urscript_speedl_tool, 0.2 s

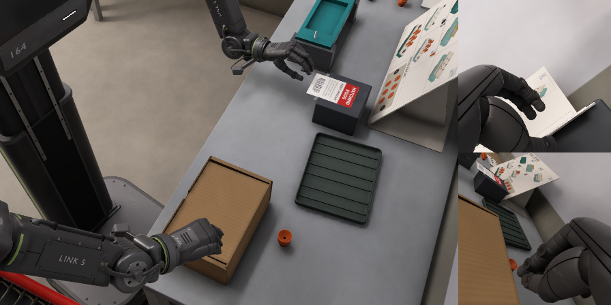R -33 840 393, 33 92 21, 77 -39 50, 0, tips 13 37 103, 20 41 105, 4 41 104, -8 35 50, -18 34 46. L 194 899 885, 75 47 -46, -42 88 21, 27, tips 13 -19 104, 20 -59 105, 6 -59 106, -8 -34 55, -18 -33 50. Base. Camera 989, 0 82 58, 100 0 0

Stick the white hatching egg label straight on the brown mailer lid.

speedl(in_tool([0.000, 0.000, 0.000, 0.00, 0.00, 0.00]), a=5) # right
rq_move(255) # right
set_thumb([0.000, 0.000, 0.000]) # right
set_index([0.000, 0.000, 0.000]) # right
set_middle([0.000, 0.000, 0.000]) # right
set_ring([0.000, 0.000, 0.000]) # right
set_little([0.000, 0.000, 0.000]) # right
speedl(in_tool([0.014, -0.004, 0.062, 0.11, -0.01, 0.00]), a=5) # left
rq_move(170) # left
set_thumb([0.000, 0.000, 0.000]) # left
set_index([0.000, 0.000, 0.000]) # left
set_middle([0.000, 0.000, 0.000]) # left
set_ring([0.000, 0.000, 0.000]) # left
set_little([0.000, 0.000, 0.000]) # left
set_base([0.000, 0.000, 0.00])
